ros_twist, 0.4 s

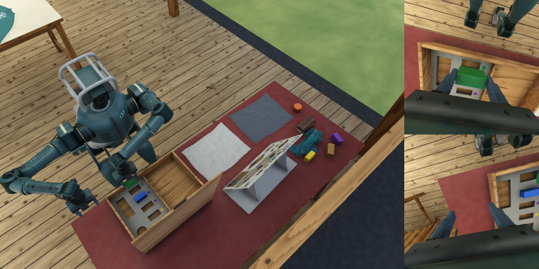R 398 -323 179, 0 0 -100, 0 100 0, 76. L 373 -95 132, 0 1 -100, -1 100 1, 63. Base. Camera 1143 -183 1485, -46 34 -82, 63 77 -3

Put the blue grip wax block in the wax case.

right_twist: {linear: {x: 0.000, y: 0.000, z: 0.000}, angular: {x: 0.00, y: 0.00, z: 0.00}}
right_gripper: {position: 0.076}
left_twist: {linear: {x: 0.006, y: -0.001, z: -0.115}, angular: {x: -0.03, y: -0.01, z: 0.00}}
left_gripper: {position: 0.060}
cmd_vel: {linear: {x: 0.000, y: 0.000}, angular: {z: 0.000}}
